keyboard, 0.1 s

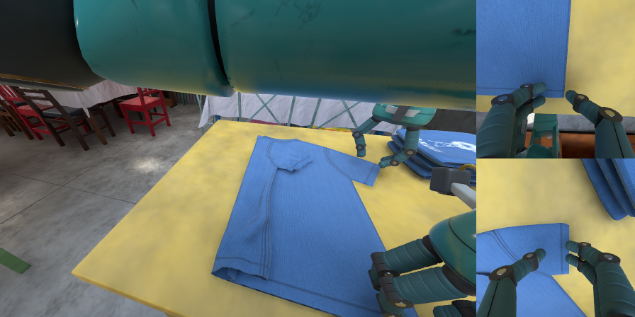R 332 217 322, -1 100 1, 71 1 -71, 30, tips 0 -24 145, 12 23 146, -12 23 147. L 193 223 47, 0 100 -1, 96 0 -27, 30, tips 0 24 145, 12 -23 147, -12 -23 146. Base. Head 0 35. Camera 1059, 0 57 82, 100 0 0

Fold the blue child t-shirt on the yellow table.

R> f2 L> f2
